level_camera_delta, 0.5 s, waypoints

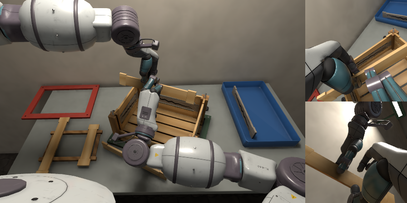R 1 486 546, 35 26 90, 9 -96 25, 24, tips 24 27 134, 25 88 135, 9 55 80. L -38 479 582, -9 97 -23, -42 -25 -87, 3, tips 22 -47 153, 30 -70 155, 6 -70 154. Base. Camera 764, -2 71 71, 100 3 0

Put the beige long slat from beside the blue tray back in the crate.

R533493469480494505515t497491510i498510509m500500513 L500500500500500500497t502483494i500511496m500506497 B500500500
